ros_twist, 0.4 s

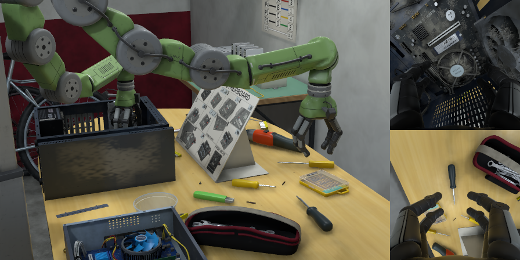R 646 -368 213, 0 0 -100, -93 38 0, 48, tips 19 -32 146, 18 32 147, -18 32 147, -18 -32 147. L 469 368 97, 0 0 -100, 78 63 0, 102, tips 18 63 147, 18 -55 148, -18 -61 147, -18 56 148. Base. Camera -385 -1315 759, 53 78 -34, 82 -57 -2

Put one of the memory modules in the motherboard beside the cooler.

right_twist: {linear: {x: 0.000, y: 0.000, z: 0.000}, angular: {x: 0.00, y: 0.00, z: 0.00}}
right_gripper: {position: 0.048}
right_thumb: {thumb_x: 0.000, thumb_y: 0.000, thumb_z: 0.000}
right_index: {index_x: 0.000, index_y: 0.000, index_z: 0.000}
right_middle: {middle_x: 0.000, middle_y: 0.000, middle_z: 0.000}
right_ring: {ring_x: 0.000, ring_y: 0.000, ring_z: 0.000}
left_twist: {linear: {x: -0.012, y: -0.005, z: 0.031}, angular: {x: -0.01, y: 0.00, z: 0.67}}
left_gripper: {position: 0.104}
left_thumb: {thumb_x: 0.000, thumb_y: -0.004, thumb_z: 0.000}
left_index: {index_x: 0.000, index_y: -0.005, index_z: -0.002}
left_middle: {middle_x: 0.000, middle_y: 0.000, middle_z: 0.000}
left_ring: {ring_x: 0.000, ring_y: 0.002, ring_z: -0.003}
cmd_vel: {linear: {x: 0.000, y: 0.000}, angular: {z: 0.000}}
